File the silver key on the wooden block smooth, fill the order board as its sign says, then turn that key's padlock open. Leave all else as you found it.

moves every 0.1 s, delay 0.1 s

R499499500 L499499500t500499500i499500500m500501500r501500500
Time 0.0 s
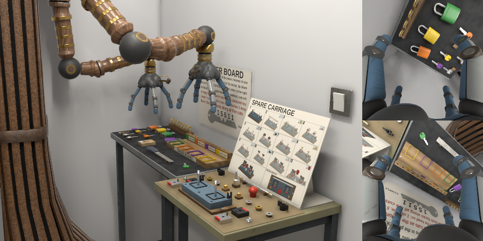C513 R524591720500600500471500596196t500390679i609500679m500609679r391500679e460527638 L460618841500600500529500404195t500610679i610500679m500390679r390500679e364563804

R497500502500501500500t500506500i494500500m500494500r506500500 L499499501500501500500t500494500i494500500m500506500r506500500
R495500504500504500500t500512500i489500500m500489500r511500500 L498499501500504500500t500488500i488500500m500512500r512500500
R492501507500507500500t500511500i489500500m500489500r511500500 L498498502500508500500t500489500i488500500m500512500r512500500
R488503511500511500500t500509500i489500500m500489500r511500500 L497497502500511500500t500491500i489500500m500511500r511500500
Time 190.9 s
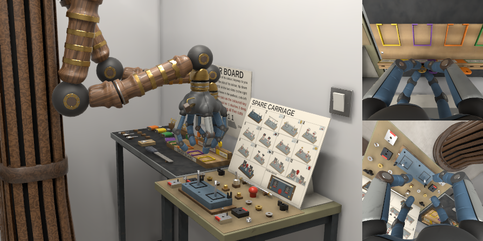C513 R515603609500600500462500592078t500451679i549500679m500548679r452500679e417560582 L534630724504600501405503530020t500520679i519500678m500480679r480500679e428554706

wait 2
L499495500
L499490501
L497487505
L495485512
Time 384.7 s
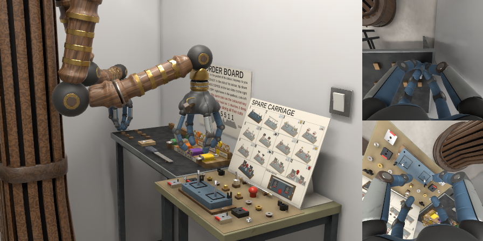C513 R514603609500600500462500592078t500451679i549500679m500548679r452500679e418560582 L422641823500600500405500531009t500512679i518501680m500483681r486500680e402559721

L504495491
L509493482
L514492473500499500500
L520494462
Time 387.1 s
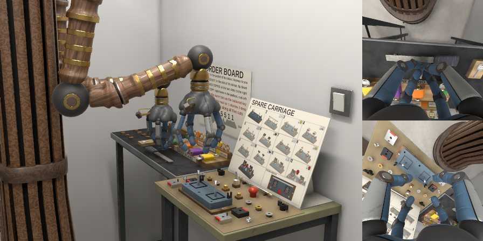C513 R515603609500600500462500592078t500451679i549500679m500548679r452500679e418560582 L480636722500600500403500523009t500512679i518501680m500483681r486500680e380563693

hold
hold
hold
hold
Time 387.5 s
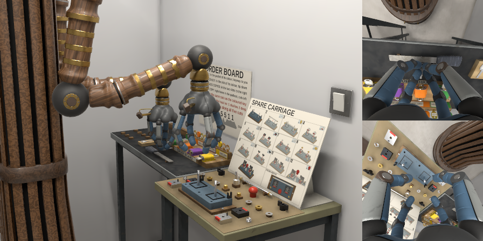C513 R515603609500600500462500592078t500451679i549500679m500548679r452500679e418560582 L480636721500600500403500523009t500512679i518501680m500483681r486500680e380563693

hold
hold
L499500501
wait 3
L504500502500498500500
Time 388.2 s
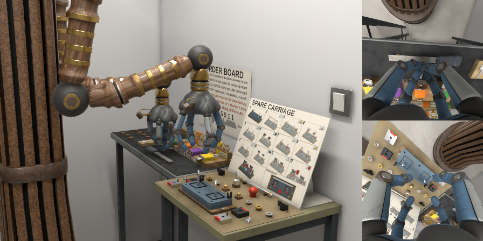C513 R515603609500600500462500592078t500451679i549500679m500548679r452500679e418560582 L480636721500600500403500523009t500512679i518501680m500483681r486500680e380563693

L510500505500497500500
L515499508501497500500
L517499509501497500500
L513500507500498500500
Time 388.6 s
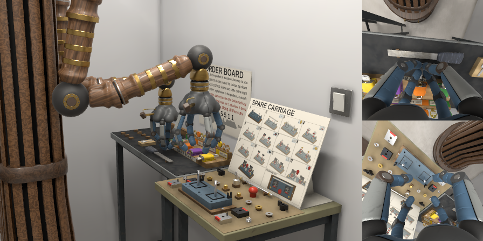C513 R515603609500600500462500592078t500451679i549500679m500548679r452500679e418560582 L486636724500600500402500519009t500512679i518501680m500483681r486500680e387563695

L507499504
hold
L499499500
hold
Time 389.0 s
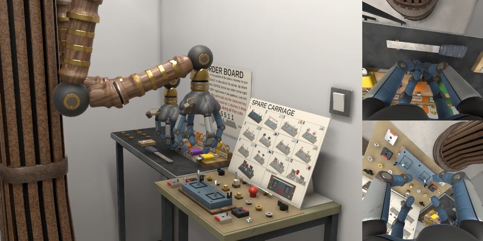C513 R515603609500600500462500592078t500451679i549500679m500548679r452500679e418560582 L489636726500600500402500518009t500512679i518501680m500483681r486500680e389563696

hold
L501500501
L503500501
L503499501
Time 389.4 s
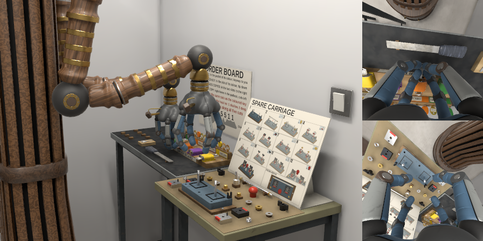C513 R515603609500600500462500592078t500451679i549500679m500548679r452500679e418560582 L489637726500600500402500518009t500512679i518501680m500483681r486500680e390563696

L502499501
L501499501
hold
hold
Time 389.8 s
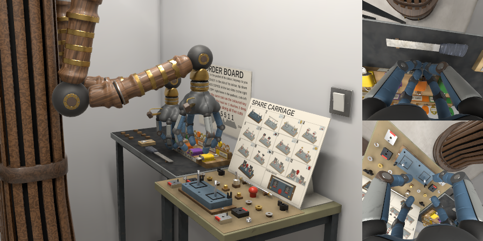C513 R515603609500600500462500592078t500451679i549500679m500548679r452500679e418560582 L490637726500600500402500518009t500513680i518501680m500484681r486501680e390563696

L499499500
L496499498
L491499495t500496497i492499495m500509495r507499496
L486499493
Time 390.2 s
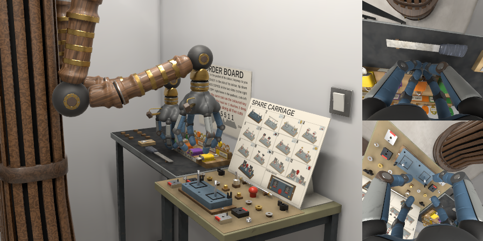C513 R515603609500600500462500592078t500451679i549500679m500548679r452500679e418560582 L489637725500600500402500518009t500512680i518501680m500483681r486500680e389563696

L482499491
L481499491i492499496
L485499492
L490499495
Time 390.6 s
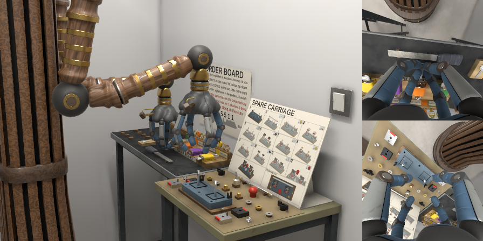C513 R514603609500600500462500592078t500451679i549500679m500548679r452500679e418560582 L481636722500600500402500518009t500513679i518501680m500483681r486500680e381563693

L495500498
hold
hold
hold
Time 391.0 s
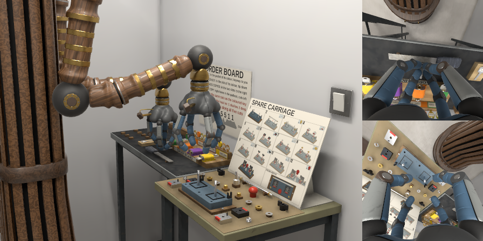C513 R515603609500600500462500592078t500451679i549500679m500548679r452500679e418560582 L480636721500600500402500518009t500513679i518501680m500483681r486500680e380563693

hold
L504499502
L510499506
L515499509500499500500
L516499509
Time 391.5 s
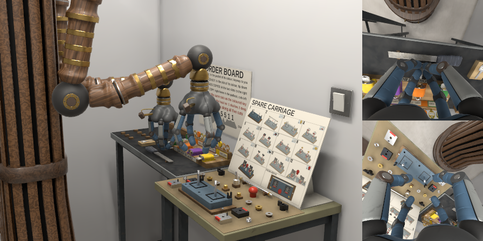C513 R514603609500600500462500592078t500451679i549500679m500548679r452500679e418560582 L483636723500600500402500518009t500513679i518501680m500483681r486500680e385563694

L513499507
L507499504
L502499502
hold
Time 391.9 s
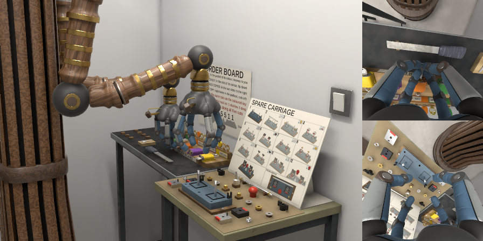C513 R515603609500600500462500592078t500451679i549500679m500548679r452500679e418560582 L489636726500600500402500517009t500513679i518501680m500483681r486500680e389563696

hold
hold
L501499500
L503499501
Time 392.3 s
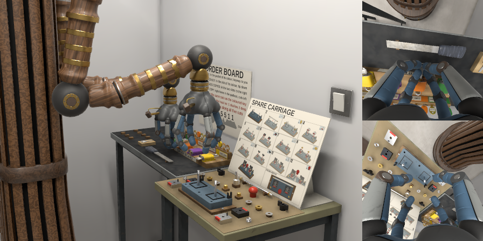C513 R515603609500600500462500592078t500451679i549500679m500548679r452500679e418560582 L489636726500600500401500517009t500513679i518501680m500483681r486500680e389563696

L503500502
L502500502
hold
hold
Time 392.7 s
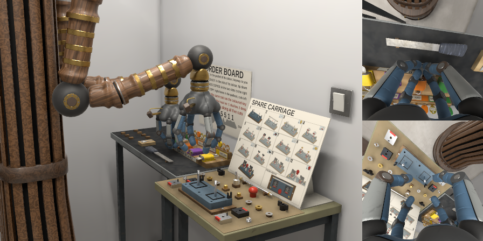C513 R515603609500600500462500592078t500451679i549500679m500548679r452500679e418560582 L490636727500600500402500517009t500513679i518501680m500483681r486500680e391563696

hold
L501499500
L502499501
hold
Lt500495498i491499496m499510495r508500496
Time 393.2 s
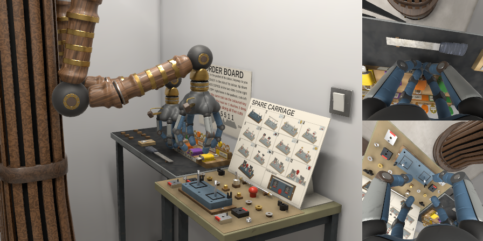C513 R515603609500600500462500592078t500451679i549500679m500548679r452500679e418560582 L491636727500600500402500517009t500513679i518501680m501484681r486500679e391563696

Lt500496498i492499496m499508496r507500497
hold
L500499500
L503499502
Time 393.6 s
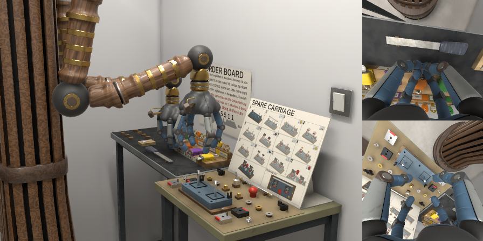C513 R515603609500600500462500592078t500451679i549500679m500548679r452500679e418560582 L491636727500600500402500517009t500513679i518501680m500483681r486500680e391563696

L506499503
L507499504
L507499504
L504499503
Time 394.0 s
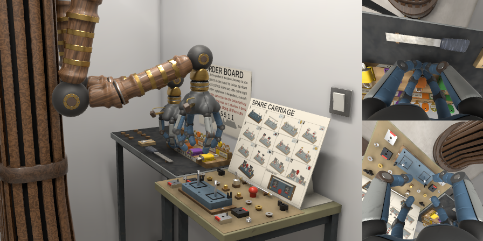C513 R515603609500600500462500592078t500451679i549500679m500548679r452500679e418560582 L494636728500600500402500517009t500513679i518501680m500483681r486500680e395563698

hold
hold
Li492499496m500509495
Lr508500496
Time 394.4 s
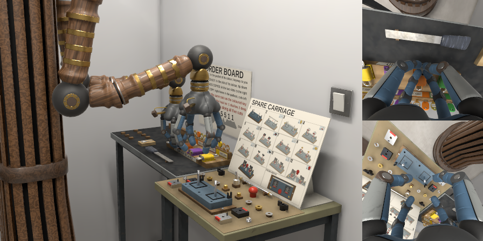C513 R515603609500600500462500592078t500451679i549500679m500548679r452500679e418560582 L495636729500600500402500517009t500513679i518501680m500484681r486500680e395563698

Lt500498498i494499497m500506496r505500497
Lt500503499i499499498m499501497r499500498
Lt500507500i502499499m499497499r495500499
Lm499496499r495500499
Li503499500r495500500
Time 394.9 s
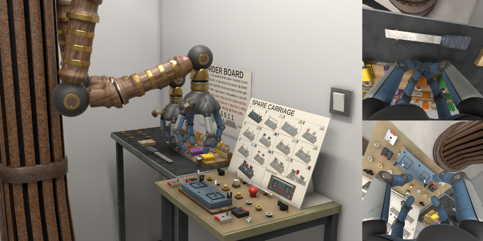C513 R515603609500600500462500592078t500451679i549500679m500548679r452500679e418560582 L495636729500600500402500517014t500517678i518501679m500483679r484500679e395563698

Lr498500500
hold
Lm500498501
hold
Lm500497501
Lm500497502
L499496499
